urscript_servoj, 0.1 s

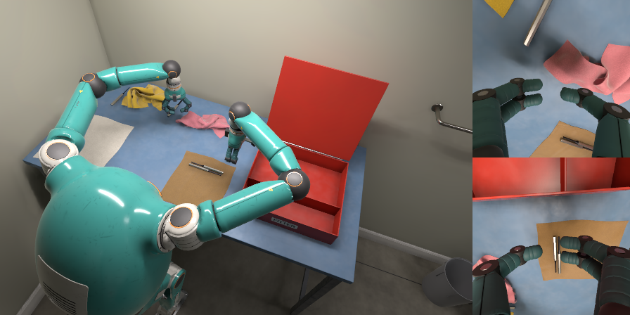R joints 113 74 -72 111 -75 93 57, 460 -199 143, 0 0 -100, -99 -12 0, 23, tips 0 -20 130, 12 19 131, -12 19 131. L joints 108 53 -72 77 -85 92 -9, 593 163 87, 1 -1 -100, 55 -84 1, 23, tips 0 21 130, 12 -19 131, -12 -19 131. Torso joints 417. Base. Camera -192 -463 1053, 57 22 -79, 45 -89 7
servoj([1.9656, 1.2892, -1.2523, 1.9407, -1.3047, 1.6305, 0.9897]) # right
rq_move(209) # right
set_thumb([0.000, -0.020, 0.130]) # right
set_index([0.012, 0.019, 0.131]) # right
set_middle([-0.012, 0.019, 0.131]) # right
servoj([1.8837, 0.9276, -1.2618, 1.3474, -1.4917, 1.6071, -0.1521]) # left
rq_move(209) # left
set_thumb([0.000, 0.021, 0.130]) # left
set_index([0.012, -0.019, 0.131]) # left
set_middle([-0.012, -0.019, 0.131]) # left
set_torso([0.417])
set_base([0.000, 0.000, 0.0000])

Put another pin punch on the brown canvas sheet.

rq_move(210) # right
set_thumb([0.000, -0.021, 0.130]) # right
set_middle([-0.012, 0.020, 0.131]) # right
servoj([1.8780, 0.9194, -1.2638, 1.2419, -1.5123, 1.6028, -0.4054]) # left
rq_move(210) # left
